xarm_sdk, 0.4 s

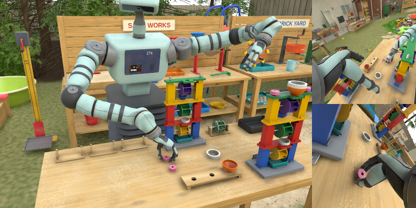R 492 -20 14, 0 0 -100, 54 84 0, 31, tips 13 17 104, 18 61 105, 3 61 105. L 476 333 381, -27 -42 -87, -84 54 0, 81, tips 13 10 103, 18 -89 104, 3 -90 105. Base. Camera 1275 -373 594, -87 34 -37, 36 93 1
right.set_servo_cartesian([491.8, -19.9, 14.0, -179.8, 0.1, 147.4])
right.set_gripper_position(332)
right.move_thumb(12.6, 17.2, 104.5)
right.move_index(17.5, 61.4, 105.3)
right.move_middle(3.2, 61.2, 105.0)
left.set_servo_cartesian([475.9, 333.4, 380.9, -179.9, -30.0, -122.9])
left.set_gripper_position(850)
left.move_thumb(12.8, 10.3, 103.3)
left.move_index(17.8, -89.0, 104.3)
left.move_middle(3.4, -89.5, 105.2)
base.move(0.0, 0.0, 0.0)

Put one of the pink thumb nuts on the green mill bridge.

right.set_servo_cartesian([491.8, -19.9, 14.1, -179.8, 0.1, 147.4])
right.set_gripper_position(97)
right.move_thumb(12.7, 23.2, 104.5)
right.move_index(17.5, 53.4, 105.4)
right.move_middle(3.3, 53.1, 105.1)
left.set_servo_cartesian([476.0, 333.3, 381.0, -179.9, -30.0, -122.9])
base.move(0.2, -0.1, 0.0)
